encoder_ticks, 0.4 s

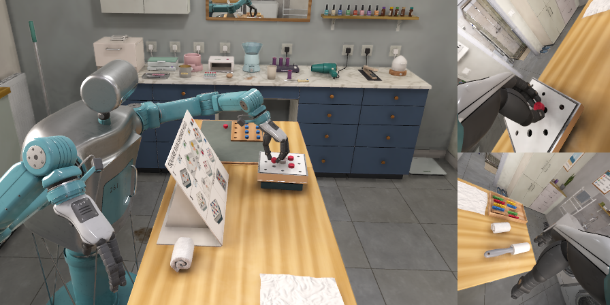R joints 145 84 -82 95 -106 105 -148, 466 -553 1072, 0 0 -100, 87 -50 0, 96, tips 15 -12 123, 21 106 124, 4 106 125. L joints 109 45 -73 90 70 -78 34, 667 238 939, 0 0 -100, -99 16 0, 16, tips 15 -31 124, 24 -61 125, 7 -61 125. Torso joints 135. Base. Camera 836 -1047 1588, -23 87 -44, 97 26 1
3695,3007,1118,3132,838,3242,361,96,15,-12,123,21,106,124,4,106,125,3291,2565,1219,3072,2846,1165,2440,16,15,-31,124,24,-61,125,7,-61,125,135,0,0,2048

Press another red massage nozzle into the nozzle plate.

3695,3007,1118,3132,838,3242,361,96,15,-12,123,21,106,124,4,106,125,3271,2573,1216,3085,2832,1181,2449,0,16,-46,120,23,-56,123,6,-53,122,135,0,0,2048
